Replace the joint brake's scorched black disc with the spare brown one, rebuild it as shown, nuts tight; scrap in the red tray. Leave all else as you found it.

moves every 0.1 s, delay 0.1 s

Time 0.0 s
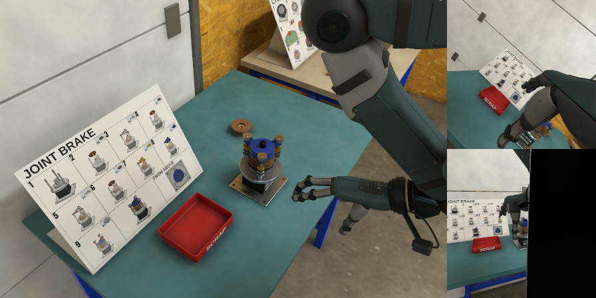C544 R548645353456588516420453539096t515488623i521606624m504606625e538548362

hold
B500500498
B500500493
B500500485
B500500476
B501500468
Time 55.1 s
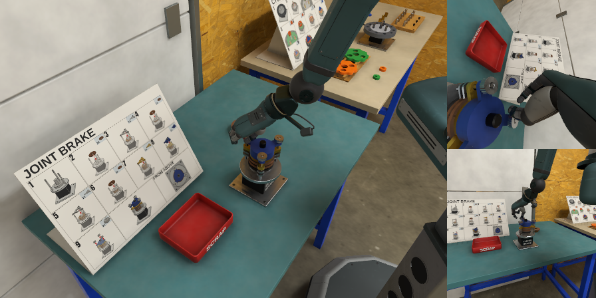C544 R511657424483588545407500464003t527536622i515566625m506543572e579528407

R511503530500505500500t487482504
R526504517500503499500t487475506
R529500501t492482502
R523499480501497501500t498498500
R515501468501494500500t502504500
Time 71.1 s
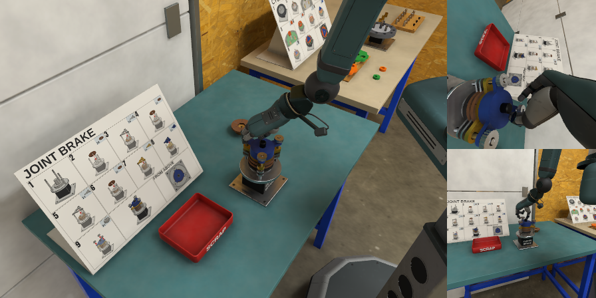C544 R518657421482588545407500463015t515526624i515567625m506543574e580526407

R475500507500501500500
R479500524500504500500i500502500
R490499533500506500500i500501501
R501500531500506501500t490503500
R505503516t488510499
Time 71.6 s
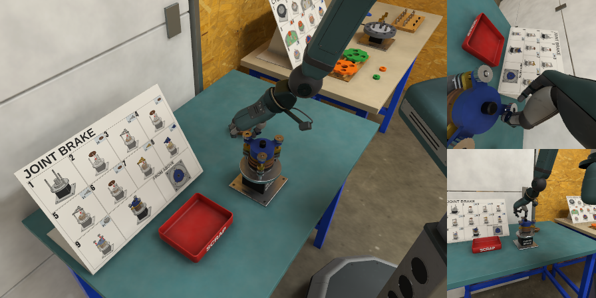C544 R512657432485588545405500469019t518522625i515568626m506543574e580528411

R511501494501499500500t496505500
R511497483501497500500t499501500
R507499486500497500500
R503501493
R501501497
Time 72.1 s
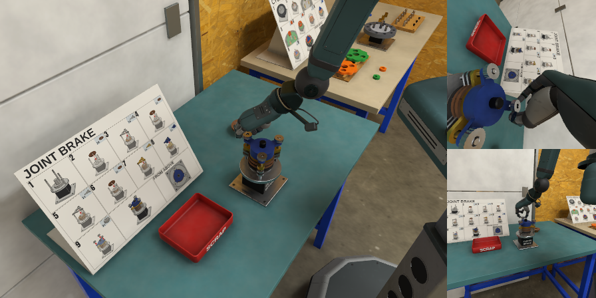C544 R516657428484588545406500467015t515526624i515568626m506543574e580526410

hold
hold
hold
R500500500500500501500
R501499500
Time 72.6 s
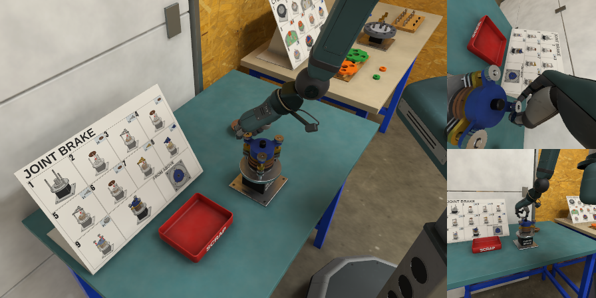C544 R516657427484588545406500467015t515526624i515568626m506543574e580526410

R501499500500500501500
hold
hold
Rt500505500i500493500
hold
Rt500505500i500493500
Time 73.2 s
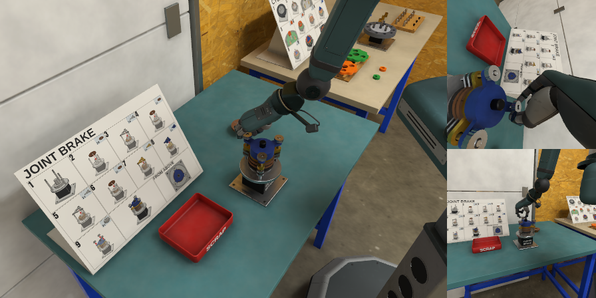C544 R516657427483588545406499467012t515528625i515565626m506543574e580526410

Rt501504499i501495498
Rt501509497i501490496m500500497
Rt501514496i502486495
Rm500500497
Rm500500497
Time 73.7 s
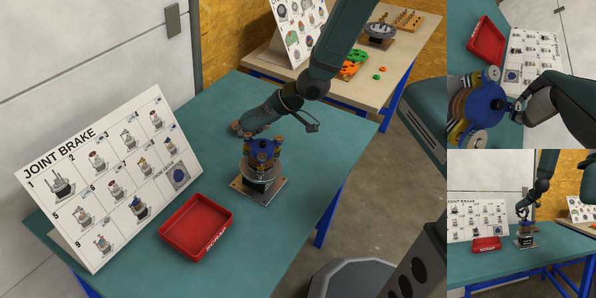C544 R516657427483588545406499467010t515528624i515563625m506543572e580526410

Rm500500497
Rm500500497
hold
Rt502514496m500500497
R500499500
R500498500m500500497
R500496500
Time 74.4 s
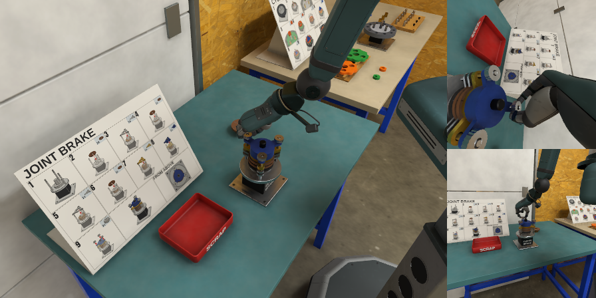C544 R516657427483588545406499467010t515529624i515563625m507544566e580526409

R501496500t501513496m500501498
hold
R500499500
hold
hold
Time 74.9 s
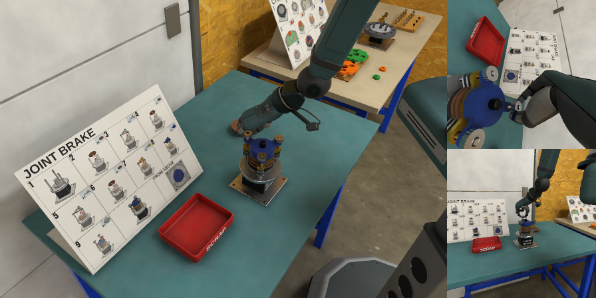C544 R516656427483588545406499467010t515529624i515563625m507545564e581525409

R501493500
R501486499
R502484495500499500500
R503485489500498500500
R505491480500496500500
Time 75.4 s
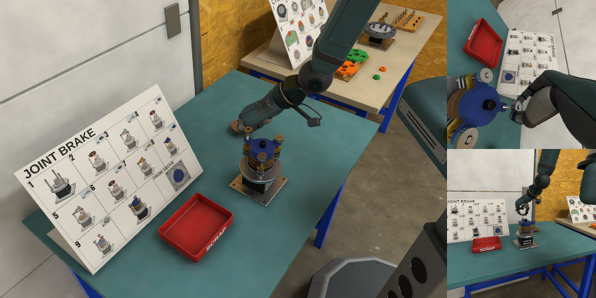C544 R516651426483588545406499466010t515529624i515563625m507545564e584521408

R507496472500494500500
R509499461500492500500
R512499452500490500500
R513500446500488500500
R514501444500487500500
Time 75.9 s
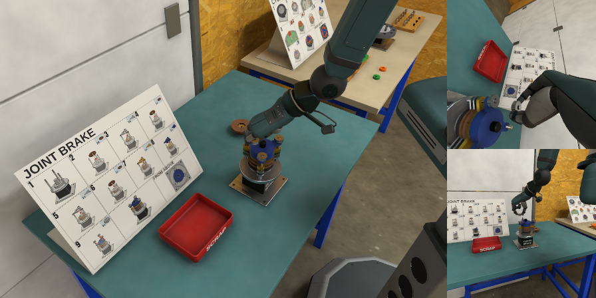C544 R521649407476587543412499453010t515529624i515563625m507545564e586518398

R513505446500488500500
R512512450500489500500
R509527462500491500500
R506542474500494500500
R503553483499496500500
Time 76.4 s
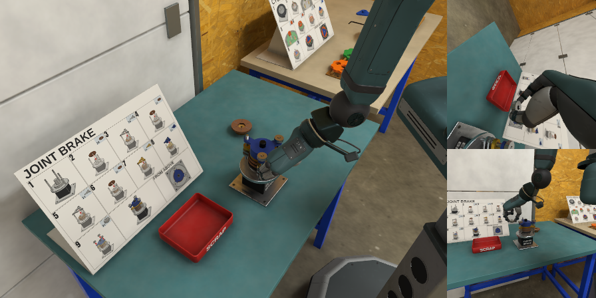C544 R526657384469587538422499437010t515529624i515563625m507545564e580525387

R503556487
R503557490500498500500
R502555493500498500500
R502549496
R501540498
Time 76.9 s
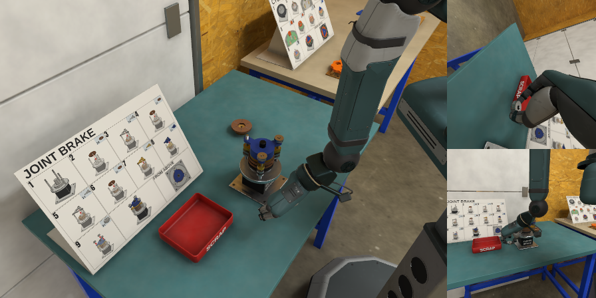C544 R527685379468587536425499434010t515529624i515563625m507545564e567552382

R501529498
R501519499
R501509499
hold
hold
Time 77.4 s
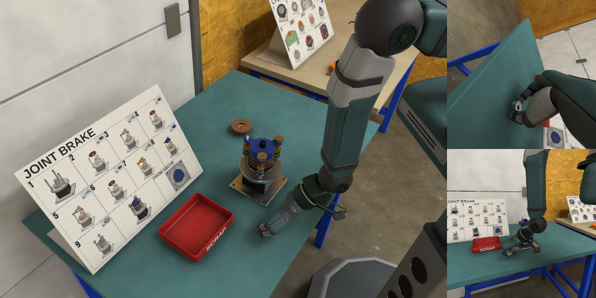C544 R527697379467587536425499434010t515529624i515563625m507545564e564561382

hold
Rt500507498i501493498
Rt499500500i500499500
Rt500498500i500502500
Rt500496500i500504500
Rt501492500i500509500m500500502
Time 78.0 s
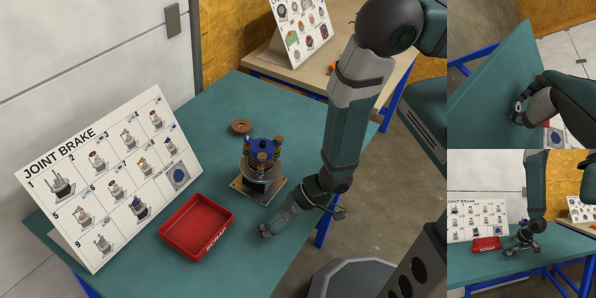C544 R527697379467587536425499434014t514526624i515565626m507545564e564561382

Rm500499505
Rt500497500m500500506
Rm500500506
Rm500500505
Rm499499504
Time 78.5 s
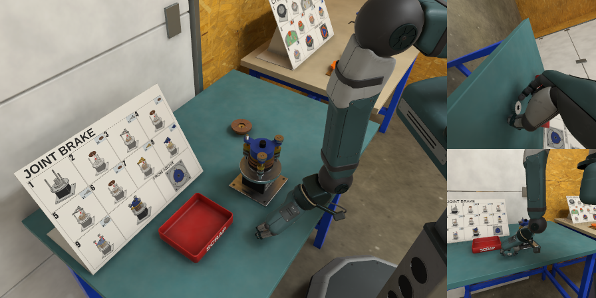C544 R527697379467587536425499434023t515520624i515573626m507544572e564561382

hold
Rm500500501
hold
R500495500
R500486500
R500474500
R500463501500501500500
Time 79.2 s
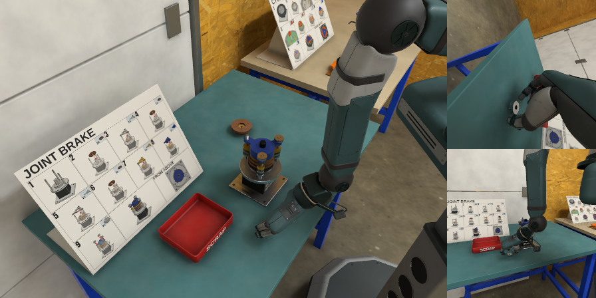C544 R527693379467587536425499434023t515520624i515574626m506543574e566555382

R500455503499502499500
R499450505498504499500
R499448507497505498500
R499447509496507498500
R499450511495508498500
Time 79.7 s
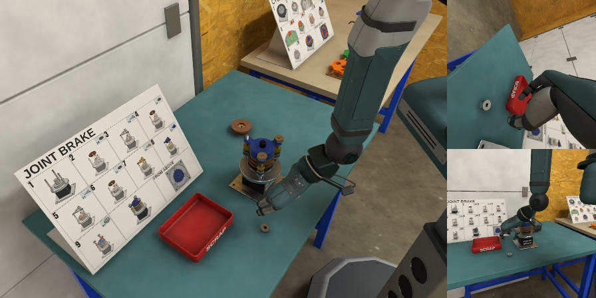C544 R527668381471589534421498439023t515520624i515574626m506544574e576530385

R498454513495509498500
R497465514495510497500
R497480514494510497500
R498492513494510497500
R498496513495509498500
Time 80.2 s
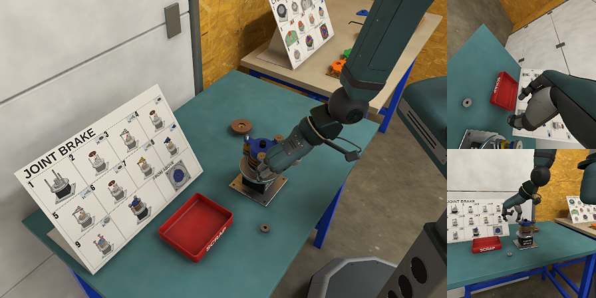C544 R526651386480594529412496453023t515520624i515574626m506544574e586517390

R498496513495509498500
R498498513494510498500
R498499514494510498500
R498500514494510498500
R498500514494510498500
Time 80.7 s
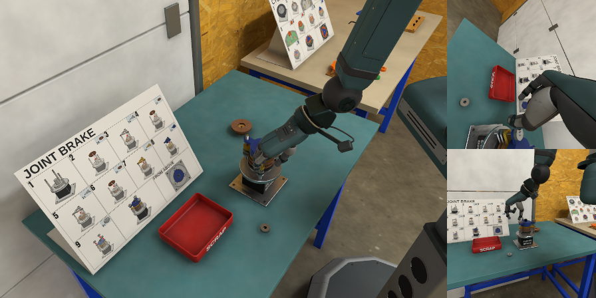C544 R526650393488597522405495469023t515520624i515574626m506544574e587516394

R499500514494510498500
R499499514494510498500
R498499514494510498500
R498499514495510499500
R499500513495510499500
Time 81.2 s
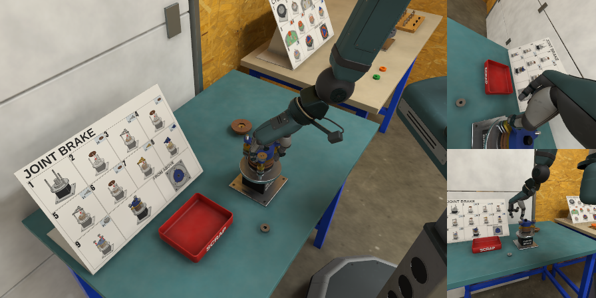C544 R525650399495599513401497488023t515520624i515574626m506544574e587516398

R499500513495509499500
R499500512495509498500
R499500513495509498500
R499501513495510499500
R499504512495509499500
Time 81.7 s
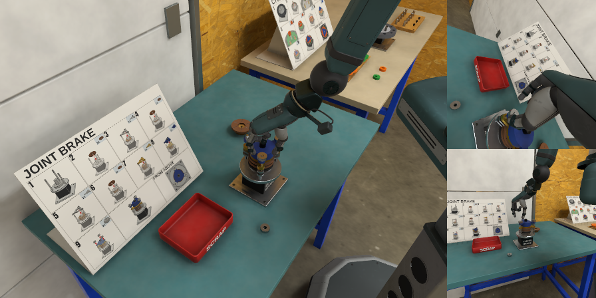C544 R524650405499600505400499505023t515520624i515574626m506544574e587516401

R500509510496507499500
R500512506498504500500
R500513503
R500512501
R500510501500500500500
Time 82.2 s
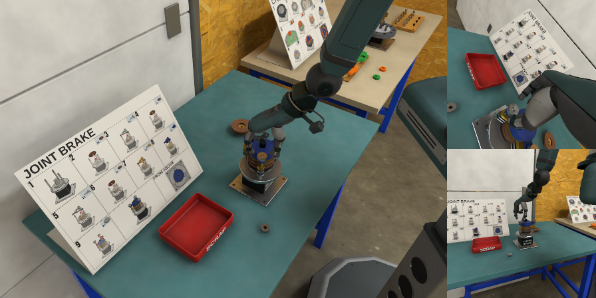C544 R524655408500600500401500514023t515520624i515574626m506544574e584521403

R500507501
hold
hold
hold
R502500513500503500500t500505500i500494500
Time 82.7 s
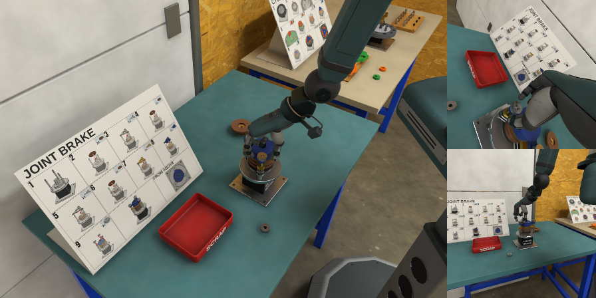C544 R524658408500600500401500514023t515520624i515574626m506544574e583522404

R505500523500505500500
R513500514
R518500496500500500500t501504500i501495499
R511499475500495500500t500501500i500500499
R500500465500492500500i500501500
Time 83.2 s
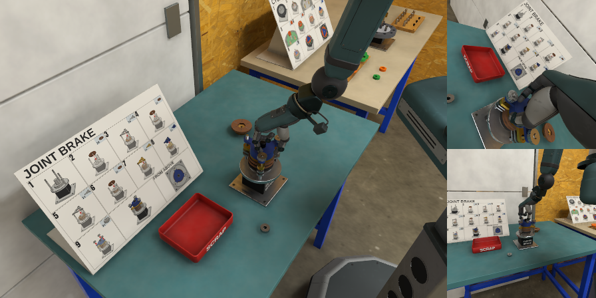C544 R529657410500600500401500517017t515526624i514573626m507544574e584521405

R488501467500492499500
R481501478500495499500i502486499
R476499497500499500500i501492499
R477499511500502500500i500498500
R487500525500505500500i500501500
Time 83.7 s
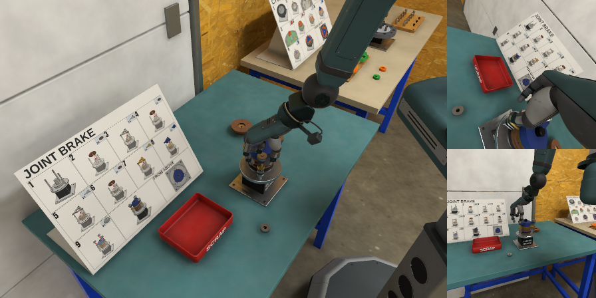C544 R520658404501600500401501510014t515526624i516566625m507544574e581523401

R500499533500508501500
R514499530500507501500t494503500
R522500521500504500500t483505500
R523500506t483511499
R522500489501498500500t495504499
